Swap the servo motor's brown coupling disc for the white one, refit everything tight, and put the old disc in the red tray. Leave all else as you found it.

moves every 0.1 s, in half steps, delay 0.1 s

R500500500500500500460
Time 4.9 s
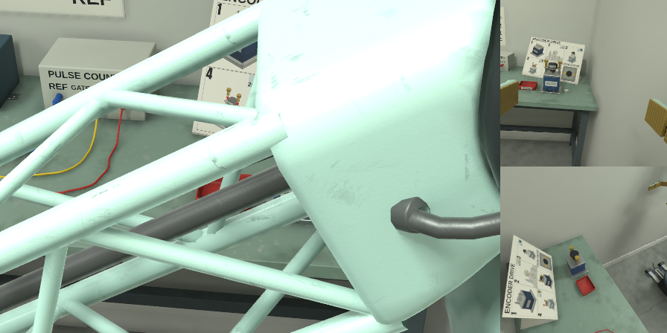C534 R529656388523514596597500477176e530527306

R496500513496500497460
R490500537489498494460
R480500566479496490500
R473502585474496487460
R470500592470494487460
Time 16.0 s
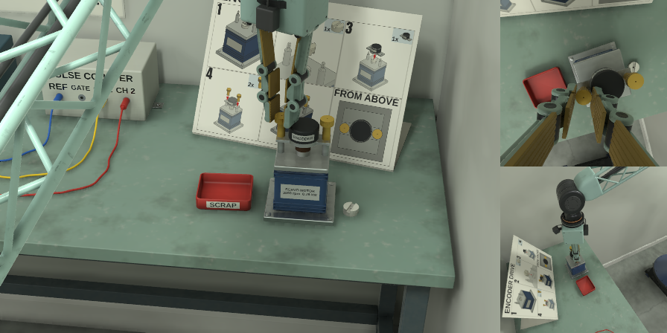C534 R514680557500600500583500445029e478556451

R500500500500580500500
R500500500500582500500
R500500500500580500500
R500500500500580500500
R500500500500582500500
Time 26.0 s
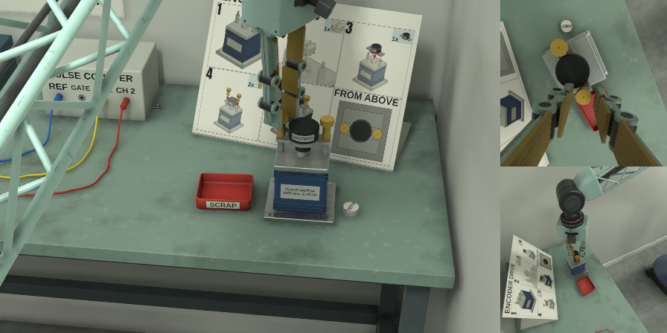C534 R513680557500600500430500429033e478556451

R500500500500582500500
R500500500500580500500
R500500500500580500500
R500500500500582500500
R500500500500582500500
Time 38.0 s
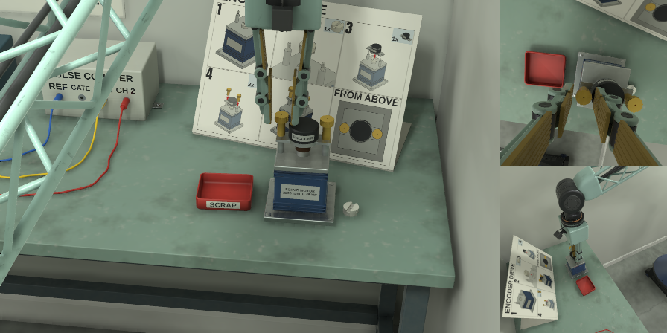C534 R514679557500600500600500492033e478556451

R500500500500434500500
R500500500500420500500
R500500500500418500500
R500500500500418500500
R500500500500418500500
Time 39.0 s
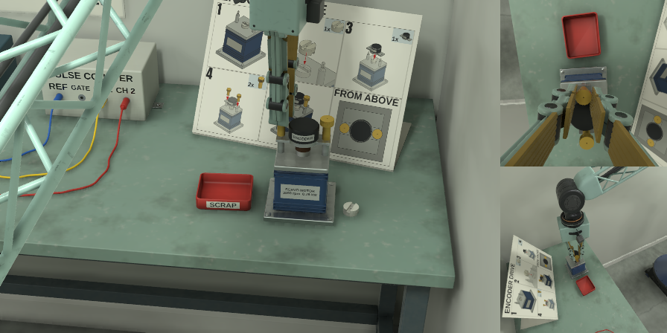C534 R514679557500600500524500597022e478556451

R500500500500418500500
R500500500500420500500
R500500500500420500500
R500500500500420500500
R500500500500418500500
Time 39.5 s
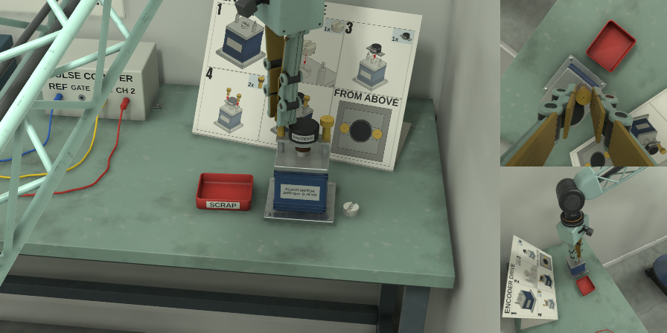C534 R514679557500600500444500583022e478556451

R500500500500418500500
R500500500500418500500
R500500500500420500500
R500500500500420500500
R500500500500420500500
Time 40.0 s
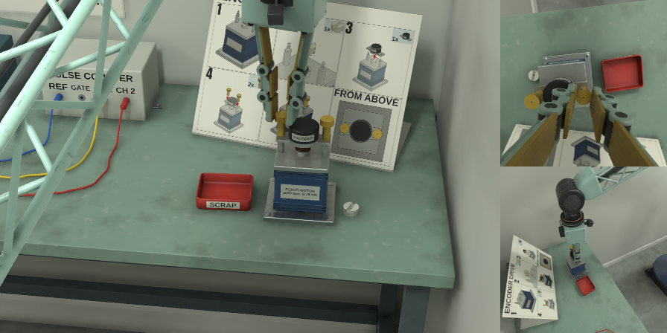C534 R514679557500600500404500528022e478556451

R500500500500418500500
R500500500500418500500
R500500500500418500500
R500500500500420500500
R500500500500420500500
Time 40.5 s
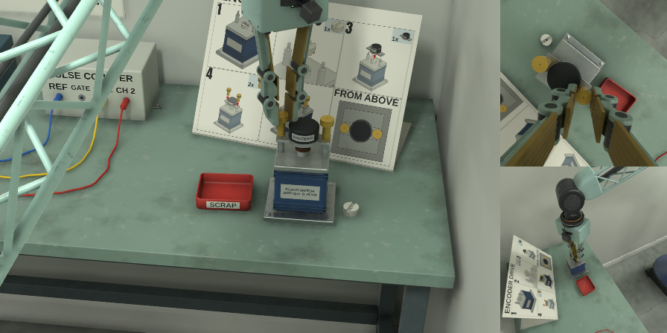C534 R514679557500600500411500454022e478556451

R500500500500418500500
R500500500500418500500
R500500500500420500500
R500500500500420500500
R500500500500418500500
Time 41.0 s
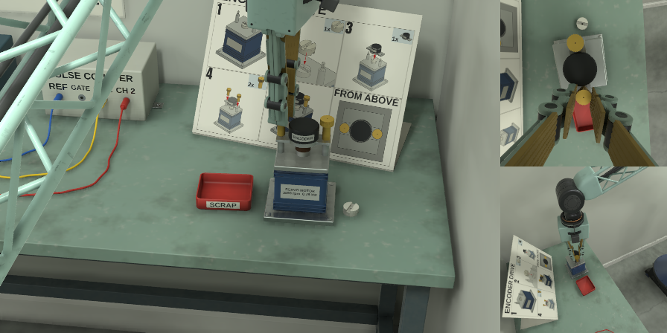C534 R514679557500600500468500405022e478556451

R500500500500418500500
R500500500500420500500
R500500500500420500500
R500500500500418500500
R500500500500418500500
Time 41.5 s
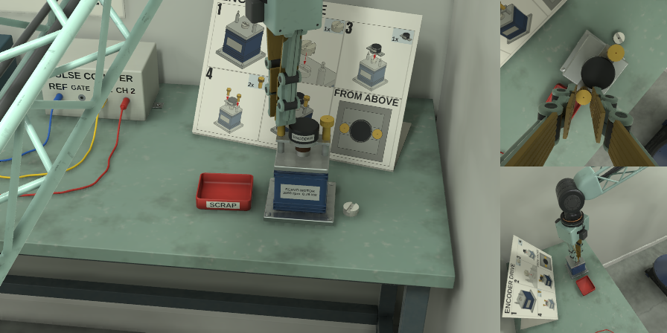C534 R514679557500600500542500409022e478556451

R500500500500418500500
R500500500500424500500
R500500500500454500500
R500500500500484500500
hold
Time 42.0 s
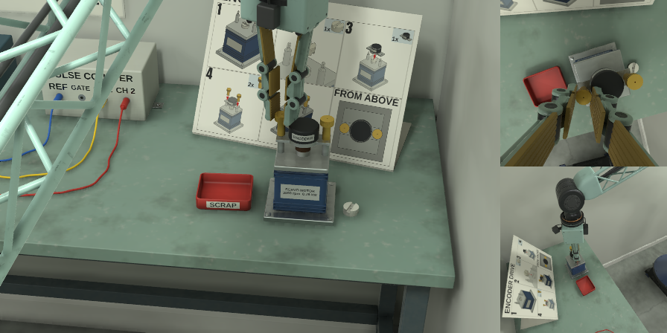C534 R514679557500600500586500448022e478556451

hold
R500500500500504500510
R500500500500512500500
R500500500500538500500
R500500500500566500500
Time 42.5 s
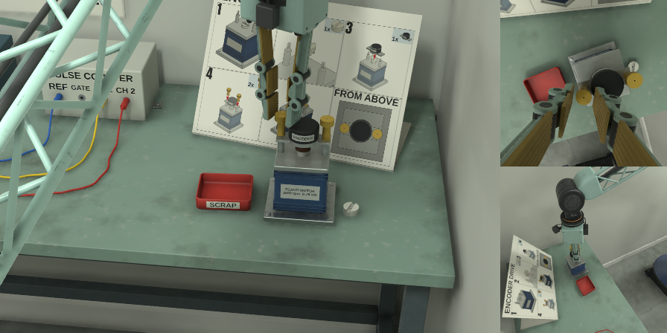C534 R514679557500600500582500443032e478556451

R500500500500580500500
R500500500500582500500
R500500500500582500500
R500500500500582500500
R500500500500580500500
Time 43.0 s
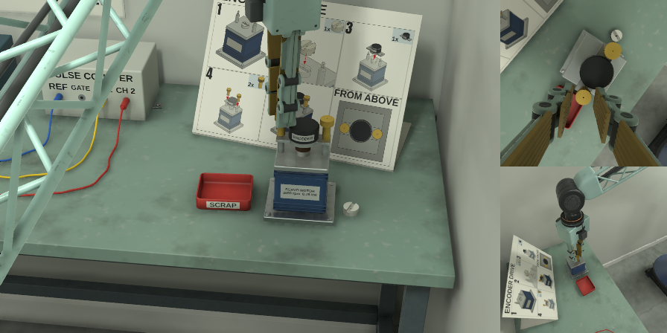C534 R514679557500600500521500402032e478556451

R500500500500580500500
R500500500500580500500
R500500500500582500500
R500500500500582500500
R500500500500580500500
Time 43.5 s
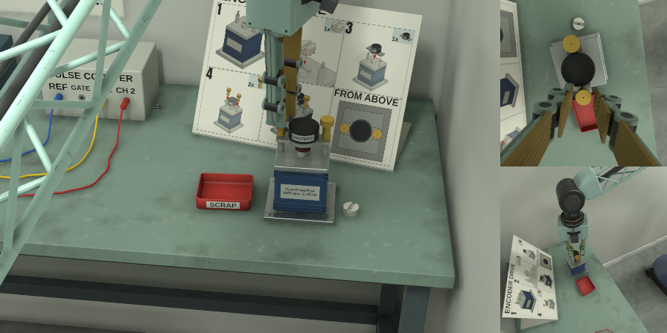C534 R514679557500600500448500415032e478556451

R500500500500580500500
R500500500500580500500
R500500500500582500500
R500500500500582500500
R498500500500580500500
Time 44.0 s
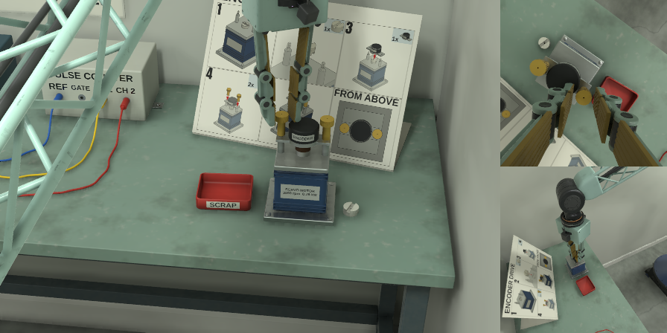C534 R514679557500600500403500475032e478556451

R498500502500580500500
R500500502500582500500
R502500500500582500500
R500500498500580500500
R500500500500580500500
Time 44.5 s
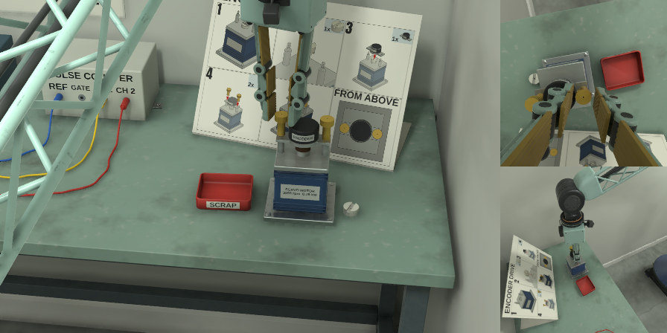C534 R514679557500600500413500549032e478556451

R500500500500582500500
R500502500500582500500
R500500500500580500500
R500500500500580500500
R500500500500582500500
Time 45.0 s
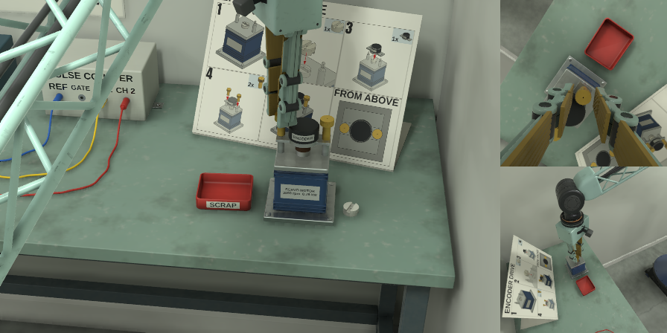C534 R514679557500600500470500596032e478557451

R500500500500582500500
R500500500500580500500
R500502498500580500500
R500500500502582500500
R500500500502582500500
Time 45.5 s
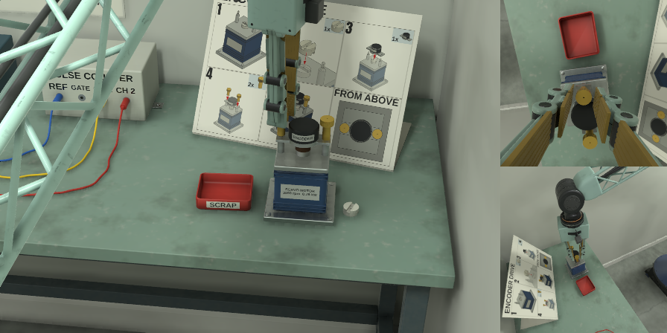C534 R514679557500600500545500589032e478557451

R500498500500580500500
R500500500500580500500
R500500502500582500500
R500500500500582500500
R500500500500580500500
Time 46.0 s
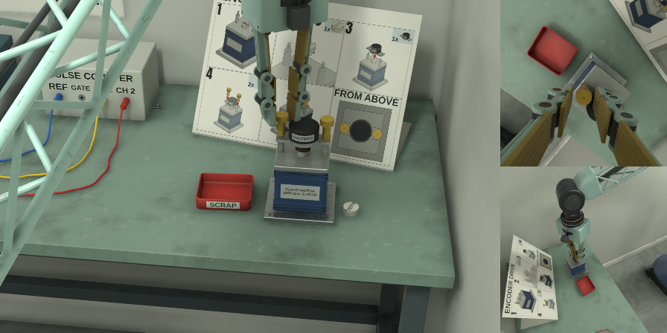C534 R514679557500600500594500533032e478556451

R500500500500574500500
R500498500500546500500
R500500500500516500500
R500502500500502500500
hold
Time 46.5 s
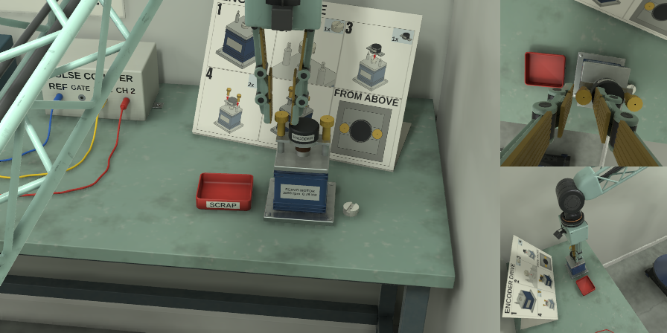C534 R514679557500600500599500490032e478556451

R500500500500498500467
R500500500500496500500
R500500500500488500500
R500500500500462500500
R500500500500434500500
R500500500500422500500
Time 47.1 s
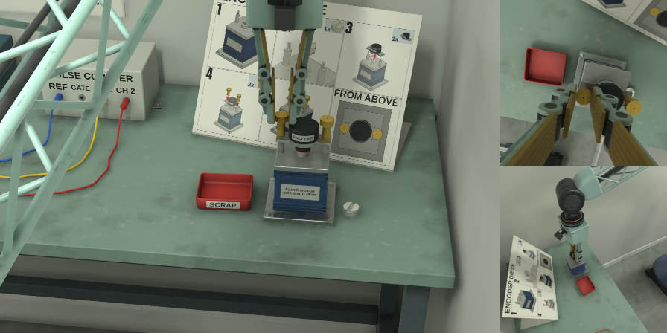C534 R514679557500600500600500503022e478556451

R500500500500420500500
R500500500500420500500
R500500500500418500500
R500500500500418500500
R500500500500420500500
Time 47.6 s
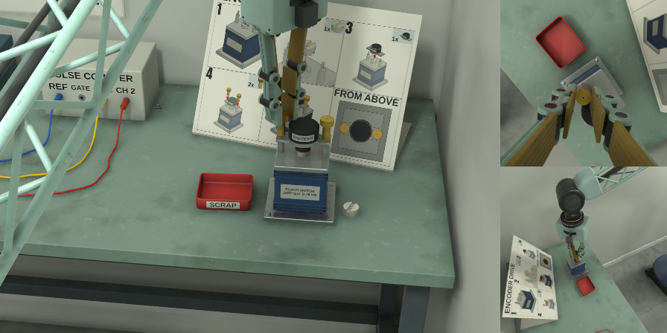C534 R514679557500600500571500570022e478556451

R500500500500420500500
R500500500500420500500
R500500500500420500500
R500500500500420500500
R500500500500420500500
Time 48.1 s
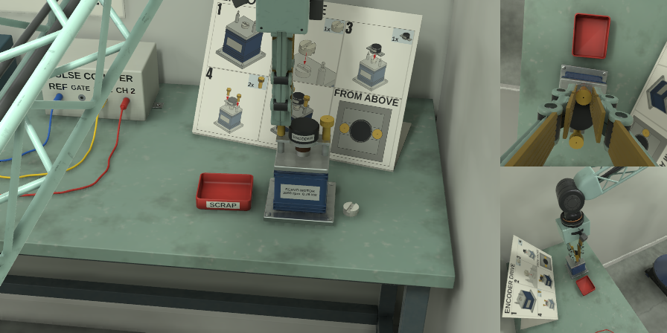C534 R514679557500600500503500600022e478556451

R500500500500418500500
R498500500500418500500
R498500500500420500500
R500500500500420500500
R500500500500420500500
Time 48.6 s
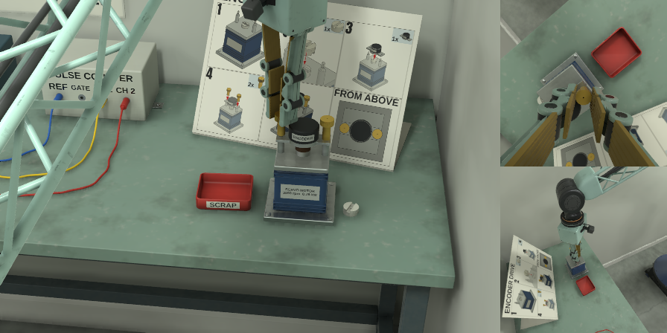C534 R514679557500600500433500574022e478556451

R500500500500420500500
R500500500500420500500
R500500500500420500500
R500500500500418500500
R498500500500418500500
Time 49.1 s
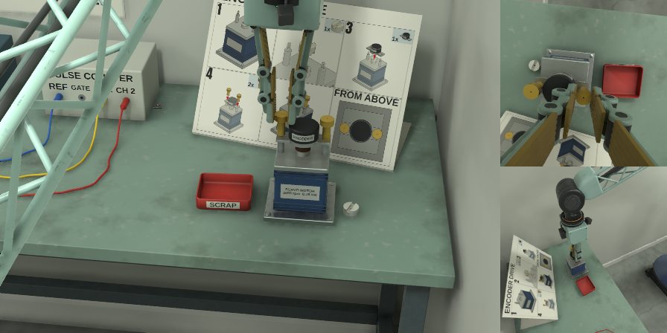C534 R514679557500600500400500508022e478556451

R500500500500420500500
R500498500500420500500
R500498500500420500500
R500498500500420500500
R500498500500420500500
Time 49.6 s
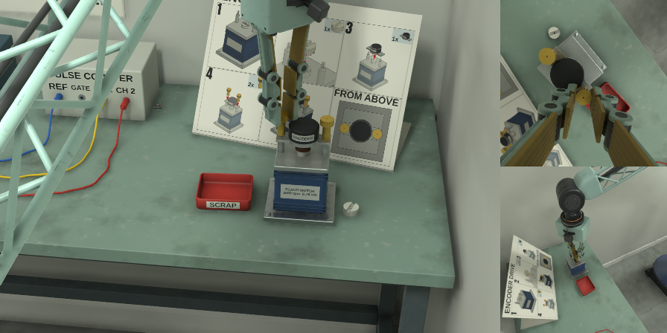C534 R513679557500600500427500432022e478556451

R500498500500420500500
R500498500500420500500
R500498500500418500500
R500498500500424500500
R500498500500454500500
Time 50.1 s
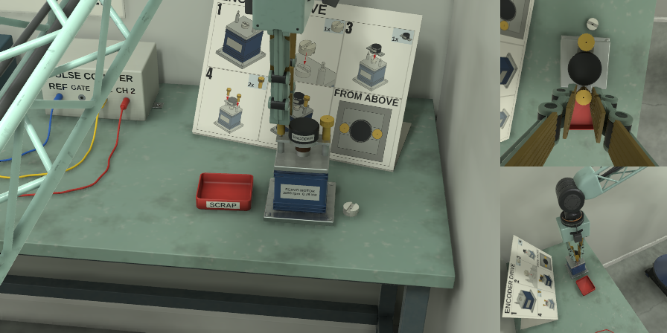C534 R514679557500600500487500401022e478556451

R500500500500484500500
hold
hold
R500482500500504500500
R496466497500508500500
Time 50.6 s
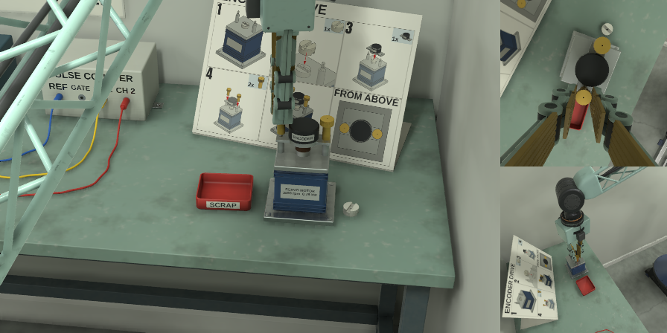C534 R514679557500600500508500400022e478556451

R484464485500524500500
R471478471500542500500
R457488454498558500500
R447492444498566500500
R448508448498568500500
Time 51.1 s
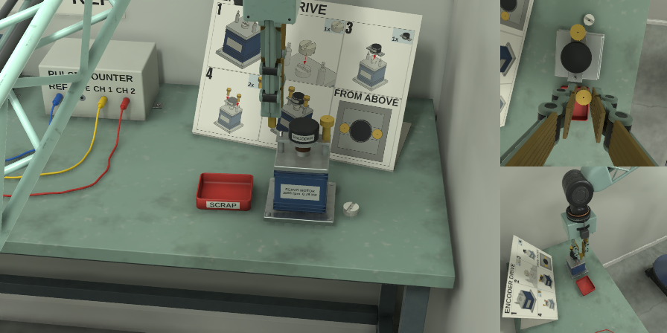C534 R508672551500600501478501402022e475543446

R455524454498570502500
R467544466495570503500
R476554475497570504500
R483564483498570502500
R486570485500570500500
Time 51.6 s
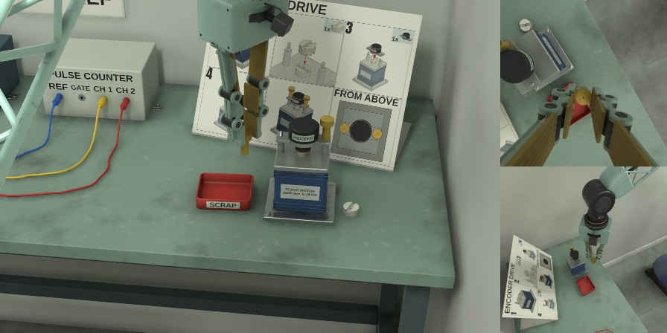C534 R497680540500600500423500436022e469534443

R490576490500570500500
R493578493500570500500
R497578495502568500500
R498576498502564500500
R498562498502550500500
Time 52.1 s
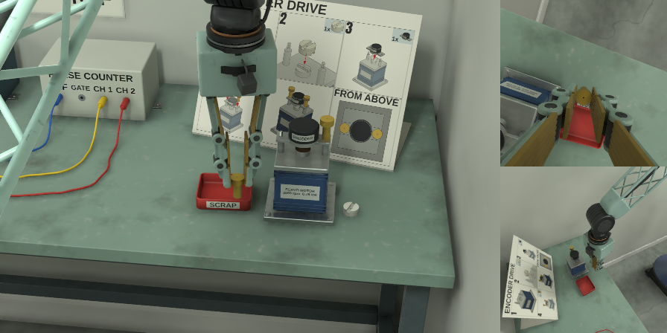C534 R495701537500600499400500496022e470544448

R500546500502536500500
R500522500502520498500
hold
R500498500500500500500
hold
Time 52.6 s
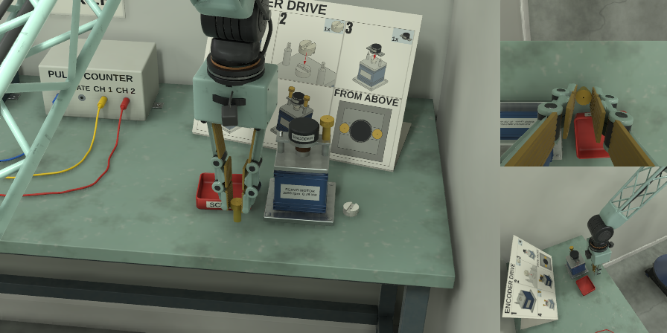C534 R495711537500600500403500525022e470550451

R500500500
R500500500
R500512500
R500526500
R500528500
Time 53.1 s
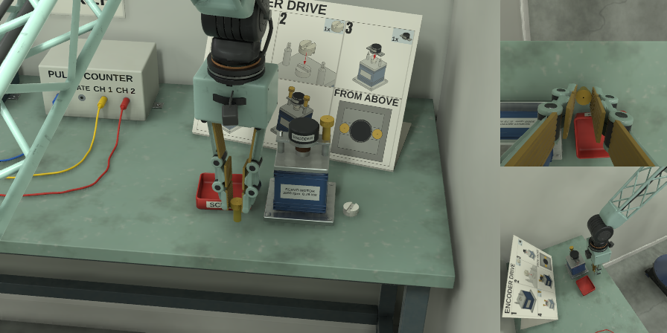C534 R495712537500600500403500525022e470551451

R500516500
R500506500
hold
hold
R500502500500500500515
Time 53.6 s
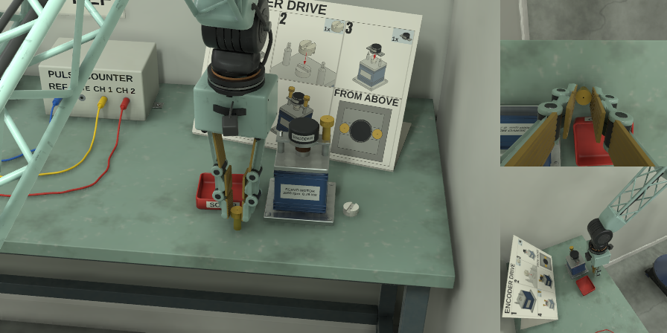C534 R495716537500600500403500525022e471553452

hold
hold
hold
R500488500500502500500
R500468500500506500500
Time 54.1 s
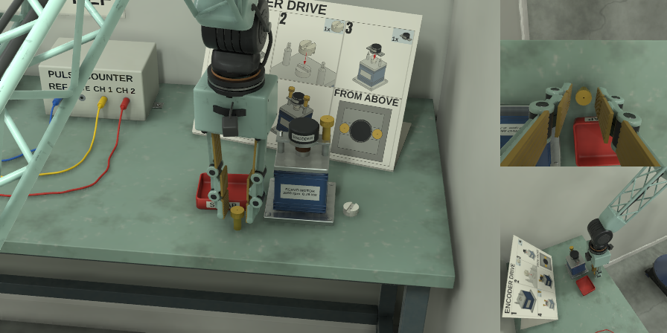C534 R495716537500600500403500525038e471553452

R500442500500520500500
R502424500500540500500
R506414503500554500500
R510410504498564502500
R515412507498568502500
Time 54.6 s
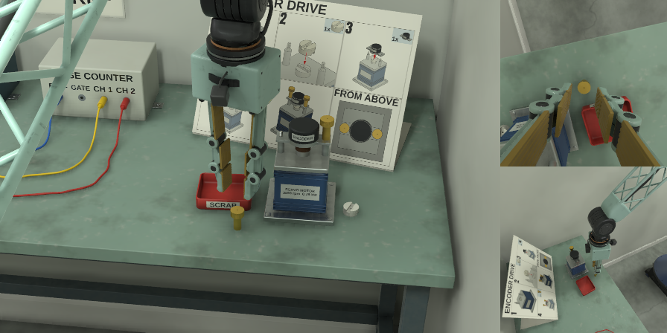C534 R495701537500600501413500550038e470542448

R521418510498570502500
R528428513498570500500
R537436519498568500500
R549448523500568500500
R562462527500570502500
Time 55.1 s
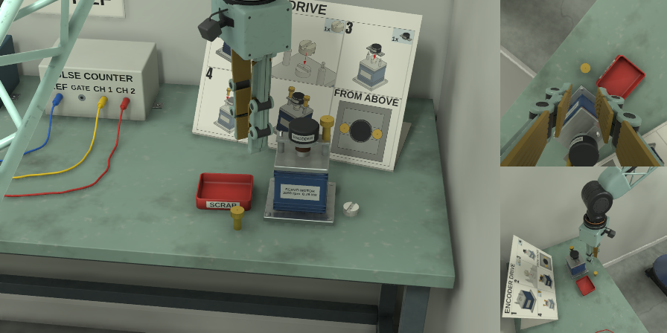C534 R501679540500600500461500592038e472534443

R575478533500570502500
R587494539500568500500
R592504540500566498500
R588510540500564498500
R569516532502556498500
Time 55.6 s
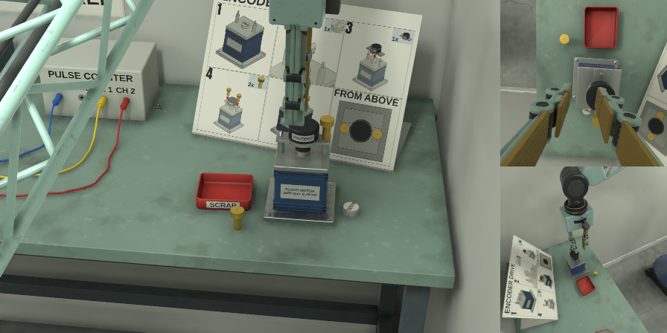C534 R522673549499600499525501597038e483548446

R547522522502542498500
R526526513503524496500
R511534508503510496500
R502528502
R502514500
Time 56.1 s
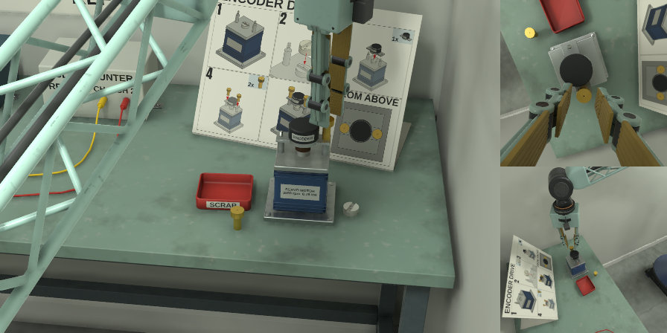C534 R533679554500600499556501583038e489565449

hold
hold
R500500502
R500502500500498500462
R500500500500494500500
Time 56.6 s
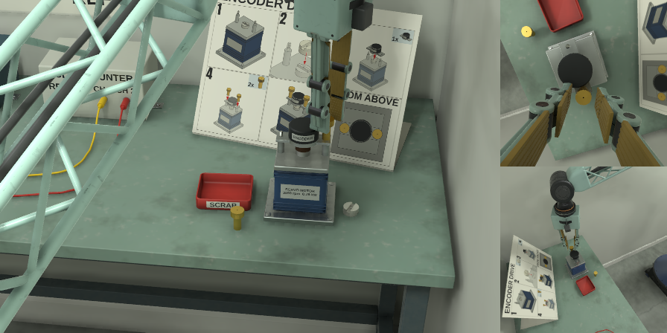C534 R533680554500600500555500583038e489564449

R500500500500476500500
R500500500500448500500
R500500500500430500500
R500500500500424500500
R500500500500422500500
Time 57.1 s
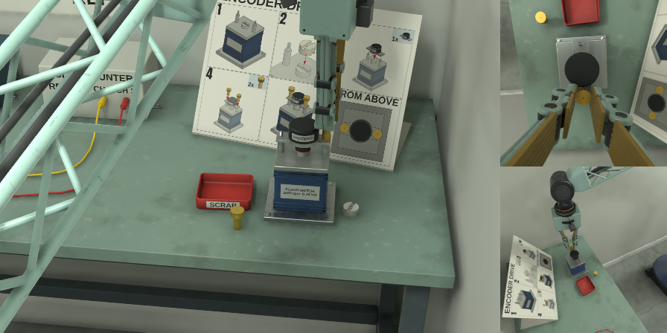C534 R533680554500600500524500597022e489564449

R500500502500422500500
R500500502500424500500
R500500502500422500500
R500500502500422500500
R500500502500422500500
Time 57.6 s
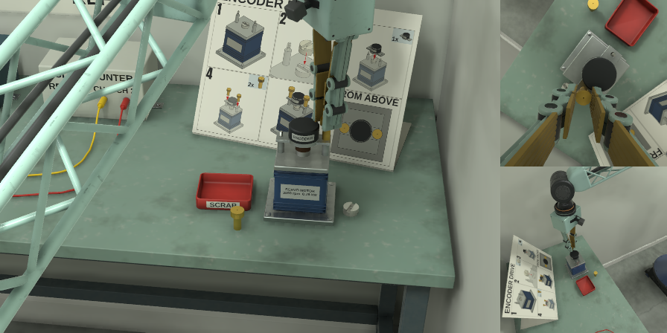C534 R533680554500600500454500589022e489564449

R500500502500424500500
R500500502500424500500
R500500502500424500500
R500500502500422500500
R500500502500422500500
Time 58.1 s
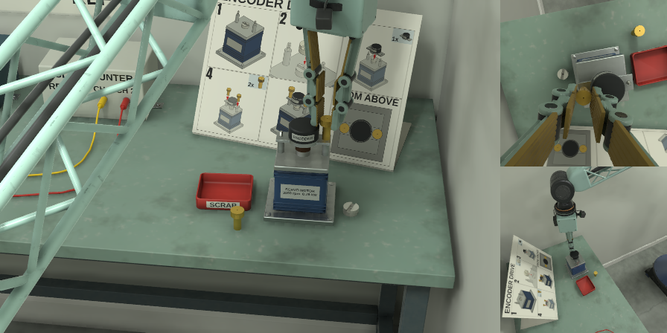C534 R533680554500600500407500536022e489564449

R500500502500424500500
R500500502500424500500
R500500502500422500500
R500500502500422500500
R500500502500422500500
